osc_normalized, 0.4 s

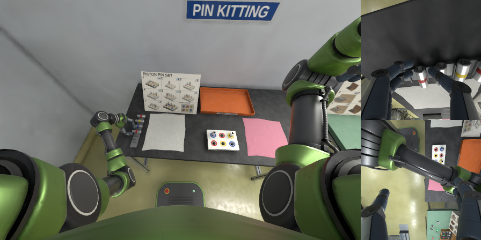R 235 -343 1501, 0 0 -100, 100 0 0, 126, tips 0 -75 146, 12 74 147, -12 74 147. L 507 347 890, -8 -29 -95, 93 -37 3, 29, tips 0 23 145, 12 -23 147, -12 -23 147. Base. Head 0 57. Camera 104 0 1655, 54 0 -84, 0 -100 0

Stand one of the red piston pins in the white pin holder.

[0.000, -0.001, 0.000, 0.000, 0.000, 0.000, -1.00, 0.000, 0.000, 0.000, 0.000, 0.000, 0.000, 0.000, 0.000, 0.000, 0.001, 0.000, -0.009, 0.000, 0.000, 0.000, 0.69, 0.000, -0.030, 0.003, 0.000, 0.029, 0.000, 0.000, 0.034, -0.001, 0.000, 0.000, 0.000, 0.000, 0.000]
